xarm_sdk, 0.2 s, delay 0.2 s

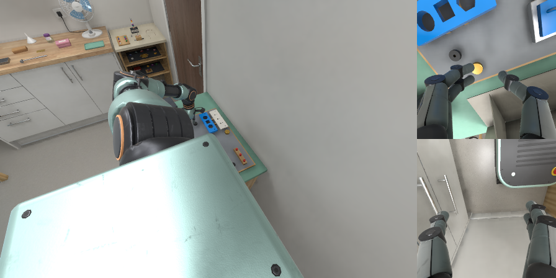R 184 -265 628, 3 -4 -100, 2 100 -4, 126, tips 0 -75 146, 12 74 147, -12 74 147. L 260 681 953, 0 -1 -100, -44 -90 1, 40, tips 0 29 145, 12 -28 147, -12 -28 147. Base. Head 65 54. Camera 82 68 1682, 25 53 -81, 90 -43 0
right.set_servo_cartesian([183.9, -265.4, 627.6, -177.9, 1.9, 178.9])
right.set_gripper_position(850)
right.move_thumb(0.0, -74.9, 145.6)
right.move_index(11.5, 73.6, 146.7)
right.move_middle(-11.5, 73.6, 146.7)
left.set_servo_cartesian([259.8, 680.7, 953.1, 179.6, -0.2, -26.0])
left.set_gripper_position(268)
left.move_thumb(0.0, 28.6, 145.1)
left.move_index(11.5, -28.3, 146.6)
left.move_middle(-11.5, -28.2, 146.6)
base.move(0.0, 0.0, 0.0)
head.move(64.7, 54.0)

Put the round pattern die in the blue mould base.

right.set_servo_cartesian([184.2, -265.3, 627.6, -177.9, 1.8, 178.9])
left.set_servo_cartesian([253.3, 710.2, 910.4, 179.6, -0.1, -21.7])
left.set_gripper_position(271)
left.move_thumb(0.0, 28.7, 145.0)
left.move_index(11.5, -28.6, 146.2)
left.move_middle(-11.5, -28.4, 146.1)
base.move(-0.1, 0.0, 0.0)
